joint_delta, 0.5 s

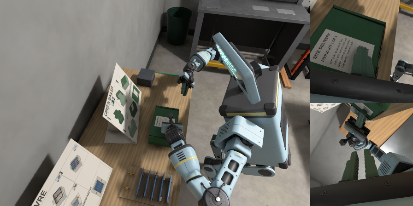R joints 124 37 -89 110 -19 29 58, 442 58 1028, -19 97 -16, -60 -24 -77, 13. L joints -40 94 76 130 -61 41 -35, 444 235 945, 35 -74 -57, -91 -40 -3, 0. Torso joints 315. Base. Camera 269 843 1833, 27 -59 -76, -90 -44 2

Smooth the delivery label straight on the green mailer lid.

L500498497498504501493500 B500500500
